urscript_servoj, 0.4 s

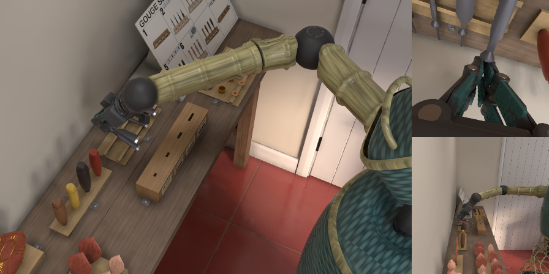R joints 81 22 93 95 53 69 -124, 860 115 126, 53 21 -82, -37 93 0, 5. Torso joints 628. Base. Camera -61 630 1497, 41 -41 -81, -68 -74 3
servoj([1.4124, 0.3803, 1.6235, 1.6524, 0.9319, 1.2096, -2.1615])
rq_move(245)
set_torso([0.628])
set_base([0.000, 0.000, 0.0000])

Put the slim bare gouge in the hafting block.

servoj([1.3865, 0.4976, 1.6437, 1.8986, 0.6020, 1.1577, -1.9666])
rq_move(255)
set_torso([0.627])
set_base([0.000, 0.000, -0.0003])
